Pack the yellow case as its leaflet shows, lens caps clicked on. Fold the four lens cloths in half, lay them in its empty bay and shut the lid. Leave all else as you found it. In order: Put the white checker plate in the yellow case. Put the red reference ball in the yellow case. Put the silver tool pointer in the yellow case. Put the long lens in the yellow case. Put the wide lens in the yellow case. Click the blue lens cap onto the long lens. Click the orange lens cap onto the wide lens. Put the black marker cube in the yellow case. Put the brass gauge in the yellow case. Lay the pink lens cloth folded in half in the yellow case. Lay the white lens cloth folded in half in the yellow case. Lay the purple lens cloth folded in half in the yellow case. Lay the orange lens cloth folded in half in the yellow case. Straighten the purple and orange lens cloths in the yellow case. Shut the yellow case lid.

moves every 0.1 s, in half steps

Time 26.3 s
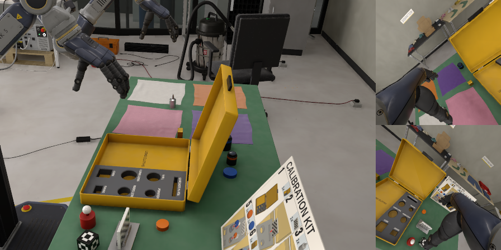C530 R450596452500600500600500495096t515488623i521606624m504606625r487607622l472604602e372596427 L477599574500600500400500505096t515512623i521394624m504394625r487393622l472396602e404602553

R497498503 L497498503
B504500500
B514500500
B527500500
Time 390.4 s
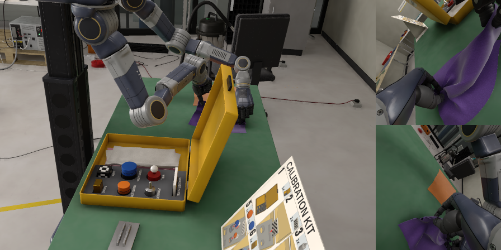C530 R522671594526597500505498600000t515539623i517552625m507545563r490543556l478541551e474637501 L564690591510599498506501600000t515463624i516442626m507456573r490460566l479461560e494624645

Lt500496500i501505500
Lt500496500i501506500
Lt500495500i501507499
L497500500t500494500i501508498
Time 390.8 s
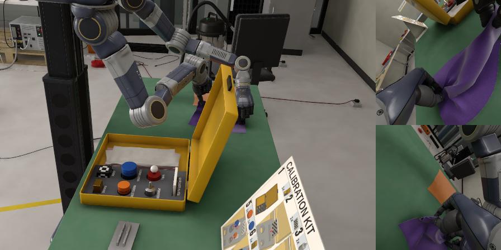C530 R522671594526597500505498600000t515539623i517552625m507545563r490543556l478541551e474637501 L564690591510599498506501600000t515463625i516445627m507456574r490460566l479461560e494624645

Lt500492499i500504499
Lt501487496i502513496r500500499l500500499
Lt503474489i505527488m500500497r500500497l500500497
Lt505463481i508538479
Lt506463480i508538478m500500497r500500497l501500497
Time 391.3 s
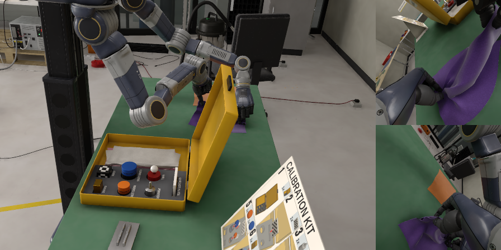C530 R522671594526597500505498600000t515539623i517552625m507545563r490543556l478541551e474637501 L564690591510599498506501600000t514461625i516446626m507456572r490460564l479461558e494624645

Lm500500497r500500497l501499497
Lm500500497
Lm500500497r500500497l500500498
Lm500500497l500500498
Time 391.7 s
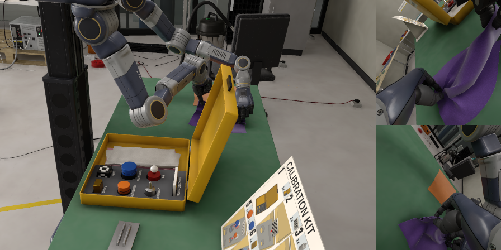C530 R522671594526597500505498600000t515539623i517552625m507545563r490543556l478541551e474637501 L564690591510599498506501600000t514460625i516447626m507456568r490460560l479460554e494624645

Lm500500497r500499497l500500498
Lm500500497l500499498
Lm500500497r500499498
Lm500499498r500499499l500499499
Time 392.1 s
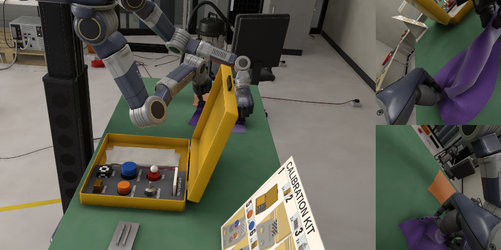C530 R522671594526597500505498600000t515539623i517552625m507545563r490543556l478541551e474637501 L564690591510599498506501600000t514460625i516447626m507456564r490459557l478459552e494624645

L497500500r500499499l500499499
R496500499 L499496501r500499499
R494500500 L499490501r499499499
R492500500 L497484500
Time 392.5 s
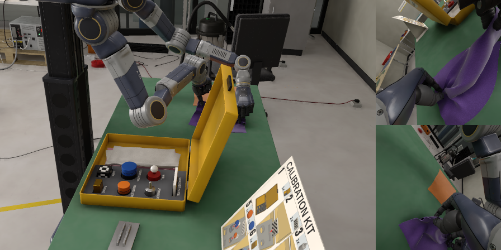C530 R522671594526597500505498600000t515539623i517552625m507545563r490543556l478541551e474637501 L564689591510599498506501600000t514460625i516447626m507455563r490458556l478458551e494623645

R492500500 L497480500
R493500499 L499478499
R493500499 L499478499
R493502499 L499478499500500497500
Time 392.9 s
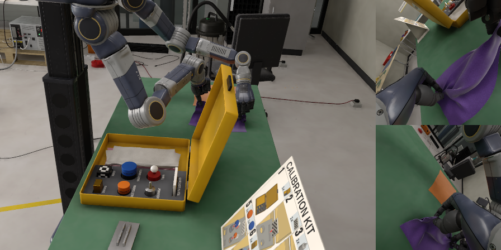C530 R520671594526597500505498600000t515539623i517552625m507545563r490543556l478541551e473637501 L564684591511599498506501600000t514460625i516447626m507455563r489457556l478458551e493623646

R493502499 L499480499498500496500e499494513
R493500499 L497480500498500496500
R492500500 L497478500500500497500
R492500500 L497480500500500497500
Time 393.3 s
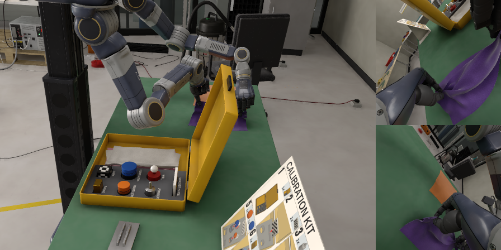C530 R519672594526597500505498600000t515539623i517552625m507545563r490543556l478541551e472638501 L564680591514599498506502600000t514460625i516447626m507455563r489457556l478458551e493622649

R493500499 L499482499500500497500
R494500497 L497484497500500497500
R494500497 L497488497
L497494500
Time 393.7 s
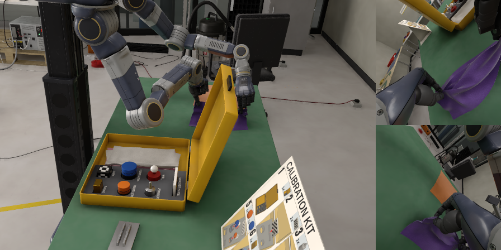C530 R518672594526597500505498600000t515539623i517552625m507545563r490543556l478541551e471638501 L564677591515599497506502600000t514460625i516447626m507455563r489457556l478458551e492622650

hold
hold
R497496500 L499494499
R496492499 L497488497
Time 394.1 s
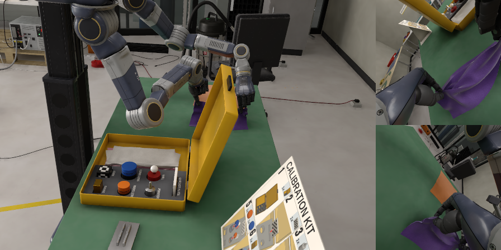C530 R518672594526597500505498600000t515539623i517552625m507545563r490543556l478541551e471638501 L564677591515599497506502600000t514460625i516447626m507455563r489457556l478458551e492622650

R494484497 L496480499
R493478499 L494474500
R492474500 L494468500
R489470500 L494464500
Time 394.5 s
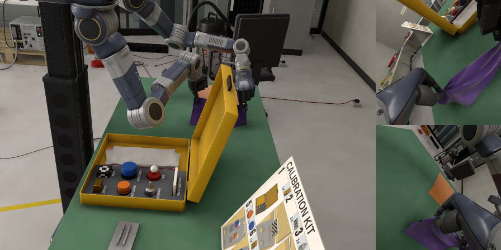C530 R517667594526597500505498600000t515539623i517552625m507545563r490543556l478541551e472638501 L563671591515599497506502600000t514460625i516447626m507455563r489457556l478458551e492621652

R487470499 L494464500
R484472502 L490464502
R480474503500500506500 L484464502
R477474503500500508500 L482466502500500503500e498488514
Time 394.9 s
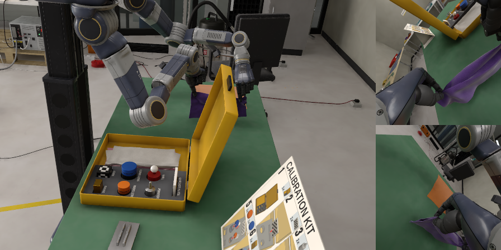C530 R513661595524597500505498600000t515539623i517552625m507545563r490543556l478541551e474637502 L561663592515599497506502600000t514460625i516447626m507455563r489457556l478458551e491620654

R477476503500500508500 L479470505
R476478502500500508500 L476472505500500506500
R475480504500500508500 L475474504
R475480504502500507500 L475474504500500506500
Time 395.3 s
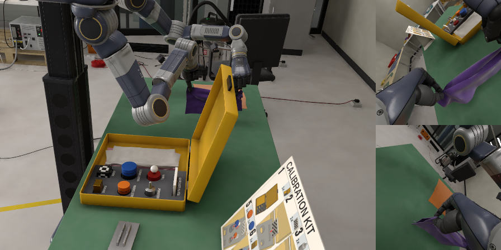C530 R509657596518598501506498600000t515539623i517552625m507545563r490543556l478541551e476636503 L557658593512599498506502600000t514460625i516447626m507455563r489457556l478458551e490618657

R477482503500500506500 L475478504
R480484503500500506500 L477480503500500503500
R484488502 L484486502500500503500
R492492500500500503500 L490490502500500503500
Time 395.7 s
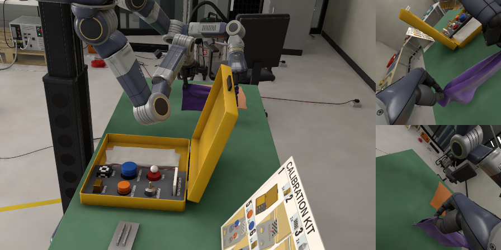C530 R505653597514599501506498600000t515539623i517552625m507545563r490543556l478541551e477635504 L552654594509600498506502600000t514460625i516447626m507455563r489457556l478458551e488618659

hold
hold
R497500497
hold
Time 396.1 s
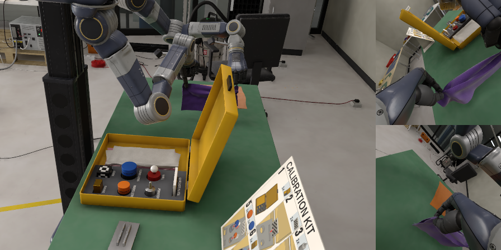C530 R505653597514599501506498600000t515539623i517552625m507545563r490543556l478541551e477635504 L552653594508600498506502600000t514460625i516447626m507455563r489457556l478458551e488618659

hold
hold
hold
hold
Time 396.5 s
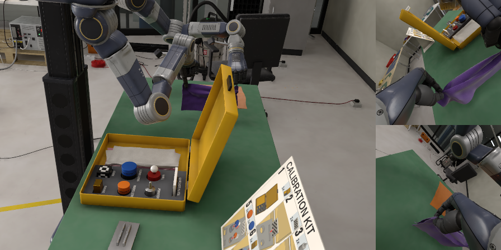C530 R505653597514599501506498600000t515539623i517552625m507545563r490543556l478541551e477635504 L552653594509600498506502600000t514460625i516447626m507455563r489457556l478458551e488618659

hold
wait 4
B496498500
B487492500
B475485500
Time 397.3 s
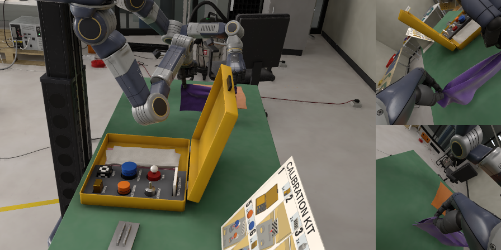C530 R502654596513599501506499600000t515539623i517552625m507545563r490543556l478541551e474635503 L549654593508600497505502600000t514460625i516447626m507455563r489457556l478458551e486618658

B465479501
B457474501
B451470500
B448468500
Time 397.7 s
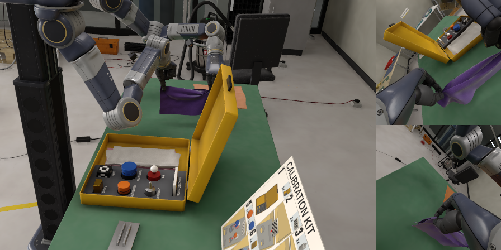C530 R482653587514599501505498600000t515539623i517552625m507545563r490543556l478541551e455636494 L530653584509600498505502600000t514460625i516447626m507455563r489457556l478458551e466618649

B448469501
B451471501
L500500500 B457474500
B465478500
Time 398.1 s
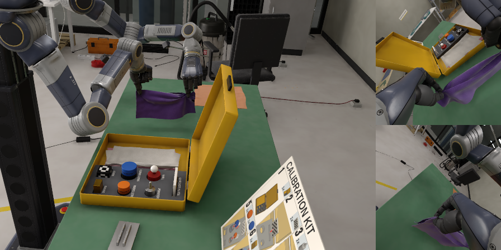C530 R458653575514599501505498600000t515539623i517552625m507545563r490543556l478541551e433635483 L505653572509600498505502600000t514460625i516447626m507455563r489457556l478458551e443618638

B475485500
B486492500
hold
hold
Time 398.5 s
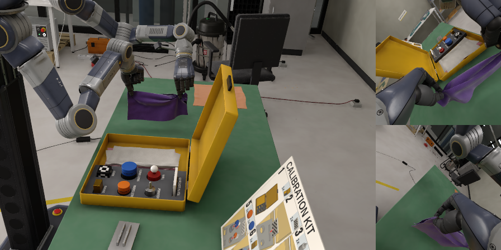C530 R452653572514599501505498600000t515539623i517552625m507545563r490543556l478541551e425635479 L500653569509600498505502600000t514460625i516447626m507455563r489457556l478458551e436618634

hold
hold
hold
hold
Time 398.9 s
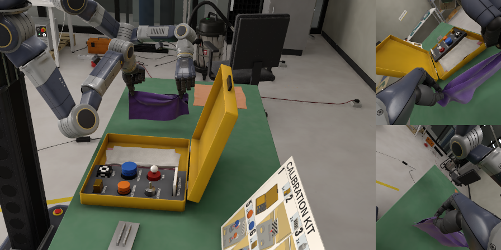C530 R453653572514599501505498600000t515539623i517552625m507545563r490543556l478541551e425635479 L500653570509600498505502600000t514460625i516447626m507455563r489457556l478458551e436618635

hold
hold
hold
hold
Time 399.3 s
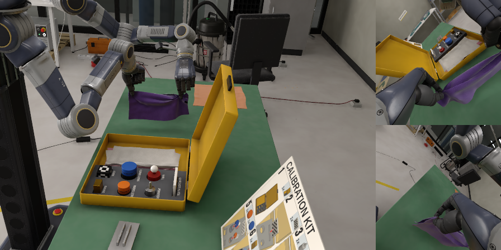C530 R453653572514599501505498600000t515539623i517552625m507545563r490543556l478541551e425635479 L500653570508600498505502600000t514460625i516447626m507455563r489457556l478458551e436618635

hold
hold
hold
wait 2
R496500493 L496500493
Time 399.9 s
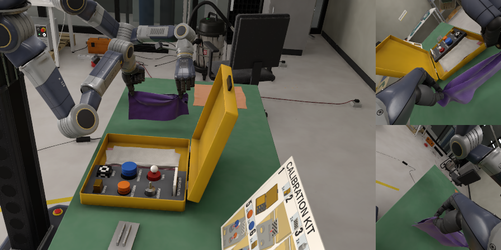C530 R453653572514599501505498600000t515539623i517552625m507545563r490543556l478541551e425635479 L500653570509600498505502600000t514460625i516447626m507455563r489457556l478458551e436618635

R494500486 L494500486
R494500475500500503500 L494500475
R492502465 L492502465
R489502456500500503500 L489504456501500501500
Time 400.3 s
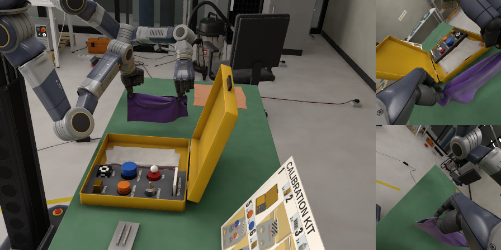C530 R452654568512599501505498600000t515539623i517552625m507545563r490543556l478541551e421637477 L499654565508600498505502600000t514460625i516447626m507455563r489457556l478458551e437619633

R489502451499500504500 L489504451
R490502449499500504500 L490504449
R490504449499500504500 L489504451
R489504451499500507500 L489504451e516496483
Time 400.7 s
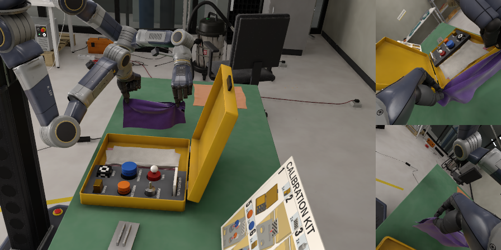C530 R450655557509600501506499600000t515539623i517552625m507545563r490543556l478541551e412641472 L497655555508600498505501600000t514460625i516447626m507455563r489457556l478458551e440620629

R487504449 L489504451501500501500
R490506449499500504500 L490504452
R490508449497500506500 L489506451
R490510452497500506500 L489508451501500499500
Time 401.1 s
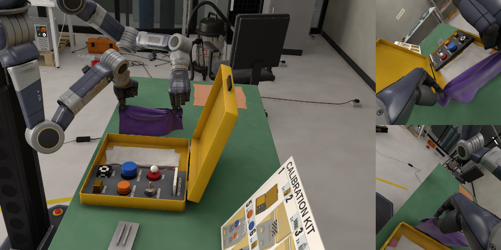C530 R447656546505600500506499600000t515539623i517552625m507545563r490543556l478541551e402644471 L495656544507600499505501600000t514460625i516447626m507455563r489457556l478458551e443619624

R490510452496500504500e466508498 L490512452503502500500
R492514454495500506500e473506497 L493514452506500500500
R493516455492500506500 L493516452510498498500
R495520456490500505500 L494518453510500498500
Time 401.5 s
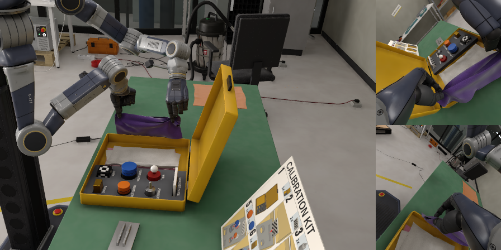C530 R446659537502600498506502600000t515539623i517552625m507545563r490543556l478541551e395646471 L493659535507600503505497600000t514460625i516447626m507455563r489457556l478458551e448619617

R495522456489500506500 L494520453510500498500
R496526458489500506500 L496522455513498498500
R497526459490500505500 L497524456513498498500
R497528459493500504500 L496526458510500498500e521486457
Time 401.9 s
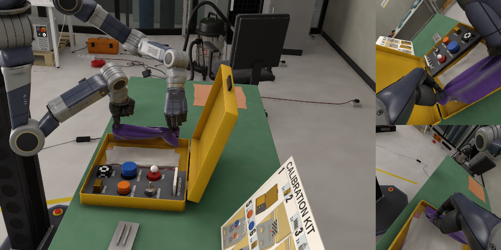C530 R445665526498599489506511599000t515539623i517552625m507545563r490543556l478541551e389647473 L493665524508599513504486599000t514460625i516447626m507455563r489457556l478458551e453616608

R495528459493500504500 L496528458508500500500e517488458
R496530460 L496528460
R496530460 L496530463
R495530462 L496530463
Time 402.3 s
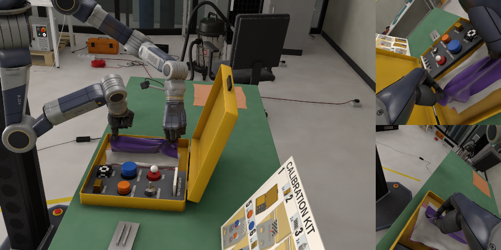C530 R445671516495599487505513599000t515539623i517552625m507545563r490543556l478541551e382648481 L492672515507598517504482598000t514460625i516447626m507455563r489457556l478458551e455615599

R496532463 L496532463
R496534463 L496534466
R495534465 L498534468
R495532470 L498530470
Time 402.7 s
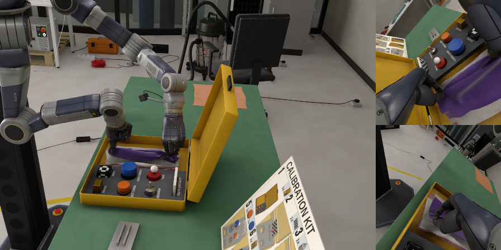C530 R444679508495599487505513599000t515539623i517552625m507545563r490543556l478541551e377647492 L492680507507598517504482598000t514460625i516447626m507455563r489457556l478458551e455616590

R495528476 L495526476
R497520483 L495518485
R497510492 L498510490
R498504496 L500504497
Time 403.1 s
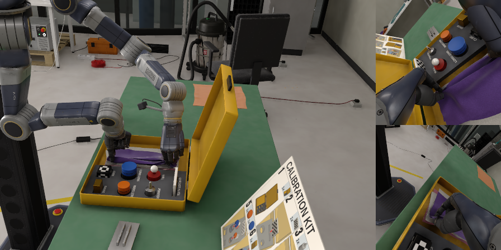C530 R444684504496599487505513599000t515539623i517552625m507545563r490543556l478541551e376647496 L492684503507598517504482598000t514460625i516447626m507455563r489457556l478458551e454617586

hold
hold
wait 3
R497500503 L497498503
L499498504
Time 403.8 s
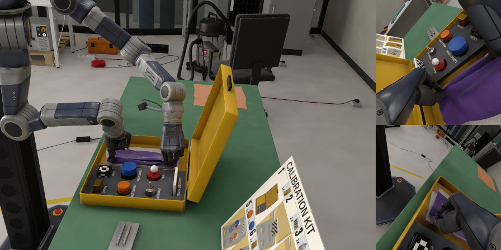C530 R444684504496599487505514599000t515539623i517552625m507545563r490543556l478541551e376647495 L492684503508598517504483598000t514460625i516447626m507455563r489457556l478458551e454617586

hold
hold
hold
R497498497t504530486i506473485m500500501r500500501l500500501 L498500496t505466483i507534481m500500501r500500501l500500501
R497498494t502517493i503486493m500498503r500499504l501499503 L498500493t503479491i504521490m500501505r500500502l501502502
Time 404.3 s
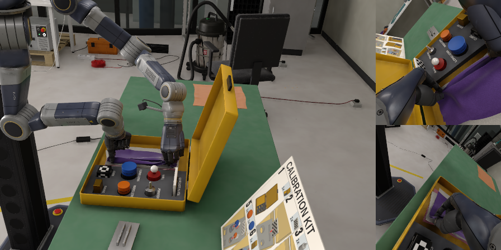C530 R444684504496599487505514599000t515539624i517552625m507545563r490543556l478542551e376647495 L492684503508598517504483598000t514460625i516447626m507455563r489457556l478458551e454617586

R497500494t501500499i500502499m500499506r500498508l501498507 L498498493t501500498i500500498m500502508r501502505l500501504
R497500494t500495501i498507501m500500506r500499506l500499505 L497498494t501501499i500499499m500500506r501502508l501501505
R497498494t498491501i495511501m500500506r500500502l500499502 L497496494t501509500i499491499m499500506l500501503
R498496493t499491501i497509501m500500506r500500502l500500502 L497496494t501507500i499493500m500500502r500500504l500500502
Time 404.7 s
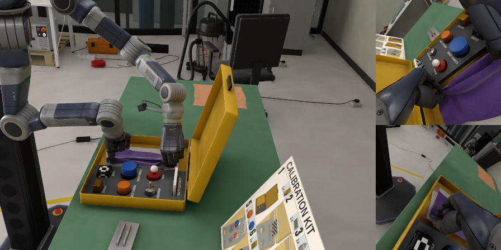C530 R444684503495599487505514599002t515535624i516559625m507544570r490541563l478540557e376647495 L492684501508598517504483598000t515464624i516443625m506456571r491460564l478460556e454617584

R497496492m500500502 L498496493t500509500i499491500m500500502r500500502l500500502
R497498492t500498500i500501500m500500502r500500502 L498496493t500504500i500496500m500500502
R497496492r500500502l501500501 L497494492t500501500
R498492493r500499501 L497494492m500500501l501501502
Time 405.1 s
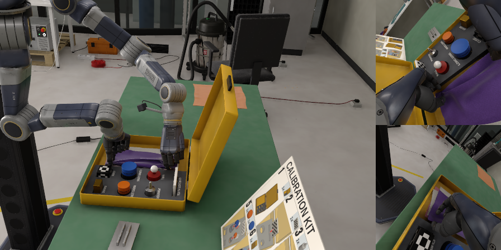C530 R444683501496599487506514599010t515529624i515564626m507544574r490541565l478540559e377647495 L492683499508598517504483598010t515471624i516436625m506456574r491460566l478460558e455616583

R498490496 L497492492i499500500
R497488497t500501500 L497488492i499500501
R497486497 L497484494
R497482500 L497480497
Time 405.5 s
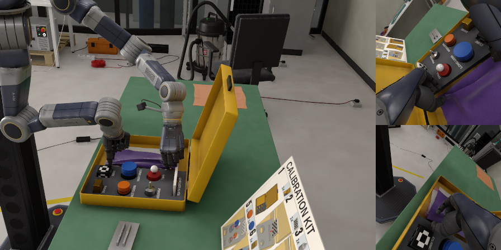C530 R444681500496599487506514599009t515530624i515564626m507544574r490540566l479539559e377647493 L491681497508598517504483598009t515470624i515436626m507456575r491460566l479461560e455615581

R499478504 L497476503e510488507
R499474507 L499472507
R497470511 L499470513
R498468517 L499468516
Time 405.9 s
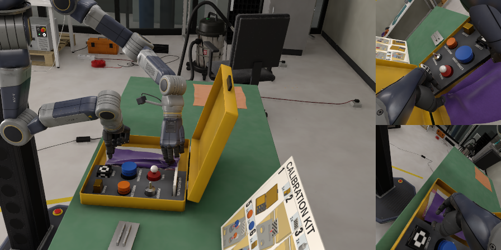C530 R444675501496599487505514599009t515530624i515564626m507544574r490540566l479539559e379648489 L491676498508598517504483598009t515470624i515436626m507456575r491460566l479461560e457613584

R497480511 L499480513
hold
hold
hold
hold
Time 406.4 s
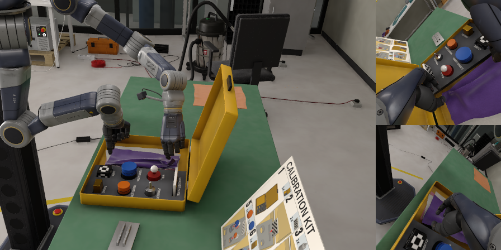C530 R444672502496599487505514599009t515530624i515564626m507544574r490540566l479539559e379648487 L492673500508598517504483598009t515470624i515436626m507456575r491460566l479461560e457613586

R499494510t500499500 L497492509t500501500
R499488518t500498500i500502500 L498486520t500502500i500498499
R500480535 L498478537
R501474551t500497500i500504500e521498451 L499472551t500503500i500496500
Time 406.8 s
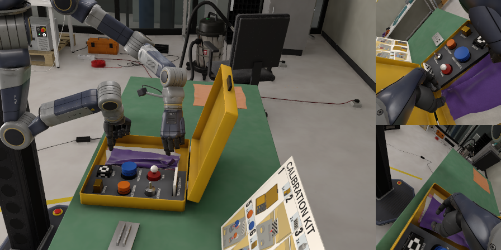C530 R444670506496599487505514599011t515529624i515565626m507544574r490540566l479539559e381648484 L492670504508598517504483598011t515472624i515435625m507456575r491460566l479461560e457613590

R503472566501500499500 L500470566499500499500
R504474575504500496500t500496500i499503500 L502472576496500499500t500504500i500496500e488508571
R504478581507500493500i499503500 L502478582490502499500e478514578
R502484582508500491500t500497500i500503500 L502484585487502499500t500504500i500496500e465520577
